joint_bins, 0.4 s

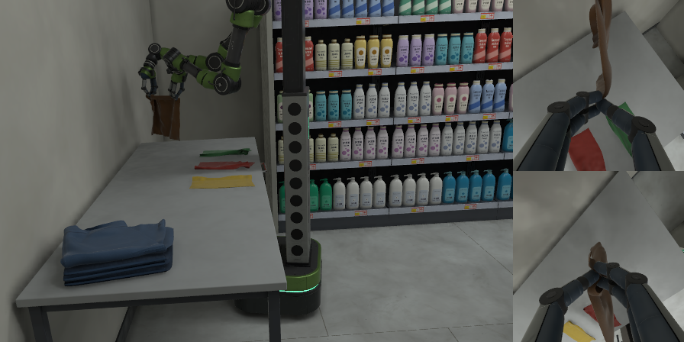R joints -1 35 72 34 -86 123, 701 -146 1135, 0 0 -100, -46 -89 0, 0, tips 0 -8 144, 12 2 146, -12 3 146. L joints -23 12 105 42 -96 90, 526 -55 1132, 33 -18 -93, -47 -88 0, 0, tips 0 6 144, 12 -3 146, -12 -3 147. Torso joints 839. Base. Camera -285 2260 1452, 16 -94 -30, -99 -15 -4

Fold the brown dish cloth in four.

128 128 127 128 128 128 0 128 128 128 128 128 128 128 128 128 128 128 128 128 128 128 0 128 128 128 128 128 128 128 128 128 128 128 128 128
